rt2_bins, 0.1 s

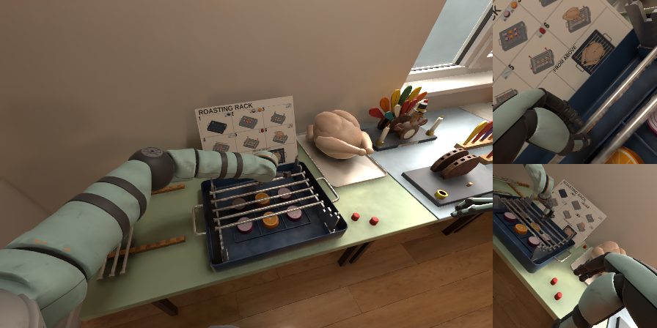R 441 -368 252, -5 19 -98, 77 64 9, 80, tips 12 -7 104, 17 85 105, 3 85 106. L 622 125 70, 1 -1 -100, -89 -46 0, 7, tips 13 -29 105, 18 -48 104, 4 -48 102. Base. Head 16 37. Camera 135 22 629, 70 22 -68, 27 -96 -3

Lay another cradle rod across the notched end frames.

0 128 128 128 128 128 128 3 128 128 128 128 128 128 128 128 128 128 129 140 128 128 128 224 128 130 128 128 126 128 128 126 128 128 128 128 128 128
